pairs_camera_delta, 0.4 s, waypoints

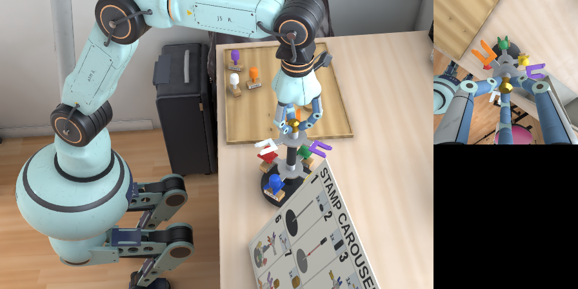R 163 -45 945, 9 66 75, 23 72 -66, 16, tips 0 -16 146, 13 8 146, -15 8 146. Base. Camera 1644, -7 -67 -74

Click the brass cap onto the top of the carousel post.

position x=+1 y=+10 z=+11 rotation rx=+0.2 ry=-0.2 rz=+0.2 grip=+4 thumb thumb_x=+0 thumb_y=+27 thumb_z=-17 index index_x=-32 index_y=-20 index_z=-27 middle middle_x=+33 middle_y=-19 middle_z=-27
